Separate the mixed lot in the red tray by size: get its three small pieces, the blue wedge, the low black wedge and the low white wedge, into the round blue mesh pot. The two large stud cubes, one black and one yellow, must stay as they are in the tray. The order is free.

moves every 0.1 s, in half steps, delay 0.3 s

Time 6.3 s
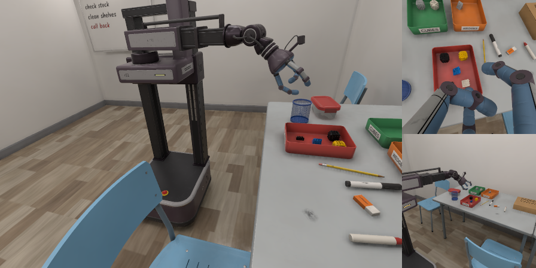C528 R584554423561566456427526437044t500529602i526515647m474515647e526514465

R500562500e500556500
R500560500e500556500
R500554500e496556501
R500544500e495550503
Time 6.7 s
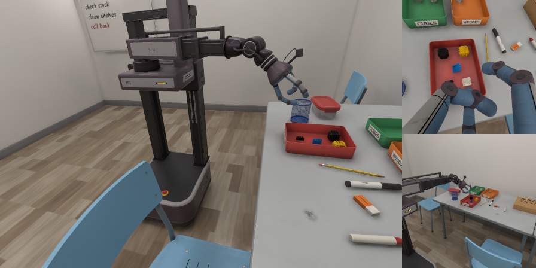C528 R584564423561566456427526437044t500528603i526515647m474515647e526524465

R498530500e497534503
hold
hold
R500498500
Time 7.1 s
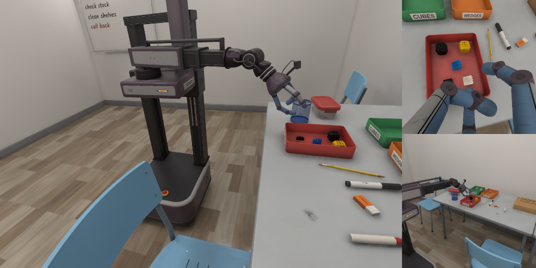C528 R584572423562565455427526437044t500528603i526515647m474515647e526533465

hold
hold
R503518497499494515500
R508536492499486531500
R513554487497476550500
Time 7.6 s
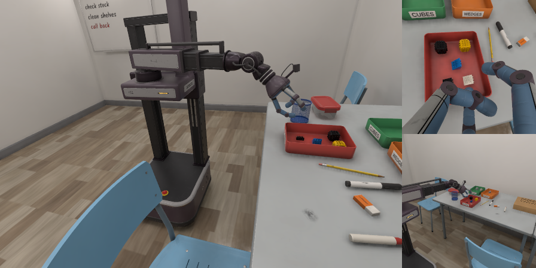C528 R584573423562564455427526437044t500529602i526515647m474515647e526534466

R515560484497470558500
R514558482498466564500
R516554482500466564500
R516548482503464565500
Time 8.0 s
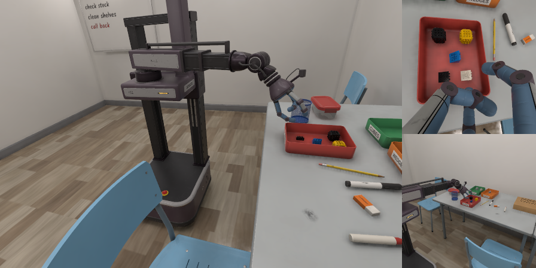C528 R585581422550577460431508428044t500528603i526515647m474515647e534534461

R518540481506464564500
R516534482510464563500
R515526484514468560500
R511516487514476552500
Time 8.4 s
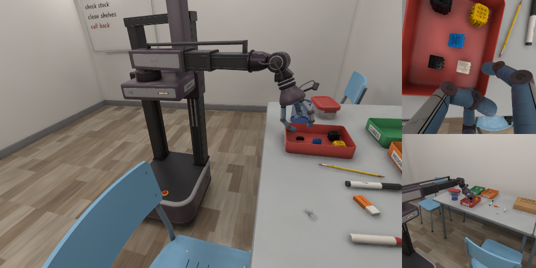C528 R587590419525592469449485415044t500528603i526515647m474515647e551534452

R509508494513484540500
R503502497510492524500
R502500500505496511500
hold
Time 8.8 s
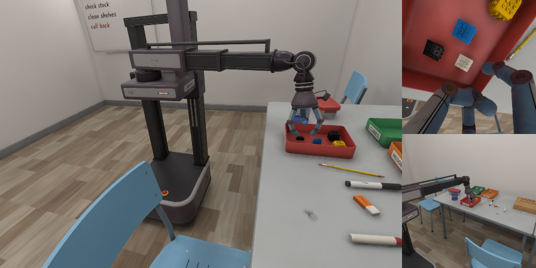C528 R589594417499598478469479407044t500529602i526515647m474515647e569534444

hold
hold
R500502500
R500510500e500512500
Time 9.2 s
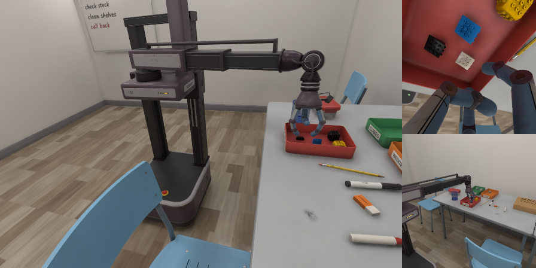C528 R589594417494598480472479406044t500528603i526515647m474515647e572534443

R500526500e500528500
R500546500e500542498
R500558500e499552496
R500562500e500556498
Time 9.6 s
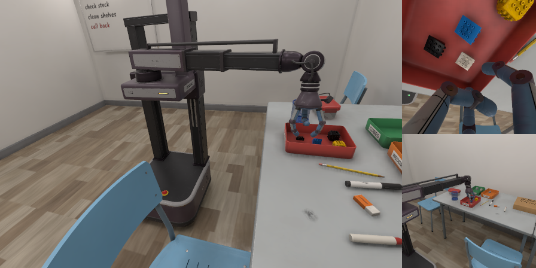C528 R589595417494598480472479406044t500529602i526515647m474515647e572535443

R500554500e500554500
R500538500e500538500
hold
hold
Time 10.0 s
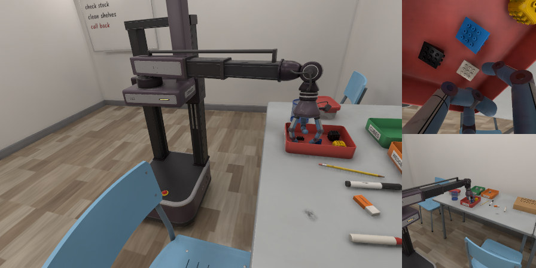C528 R589605417494598480472480406044t500528603i526515647m474515647e571545443

hold
hold
hold
Ri492495500m508495500
hold
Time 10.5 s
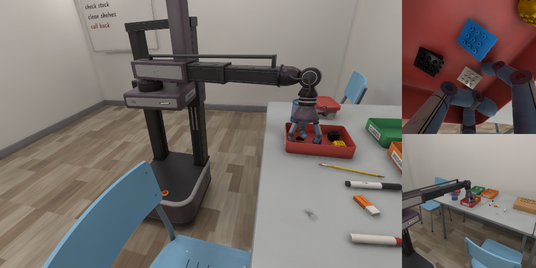C528 R589607417494598480472479406044t500529602i526515647m474515647e572547443

Ri492495500m508495500
Ri492496500m508496501
Ri491496499
Ri490497499m509496500
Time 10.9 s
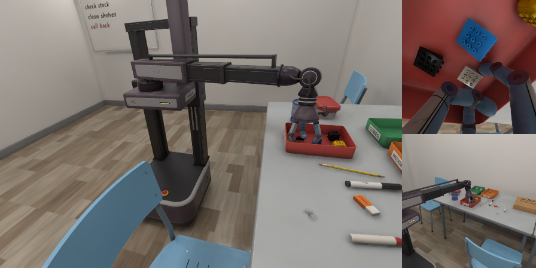C528 R589607417494598480472479406036t500528603i521512647m479512647e572547443

Ri487496497m511495498
R502504500i485496495m514494495
Ri483496494m515493494
hold
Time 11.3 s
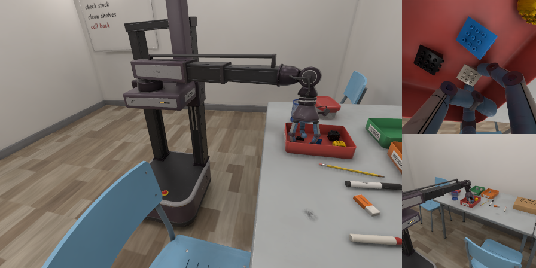C528 R589607417494598479472479406034t500528603i521511649m480511649e572547443

hold
Ri494499497m506498497
R502498500i493500496m506498496e499494496
R502482500i491500496m508498496e499478496
R502460500i488499495m512496495e500462498
R500442500i485498495m515496494e500448500
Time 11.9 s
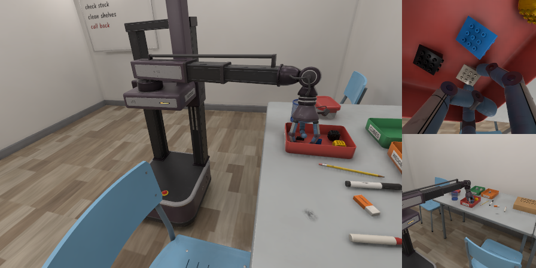C528 R589607417494598479472478406034t500529602i520510648m480511648e572547443

R500436500i484498494m516497494e500442500
R500442500m517498494e500442498
R498456500i484499495m517500494e500456498
Ri484500495m518502494
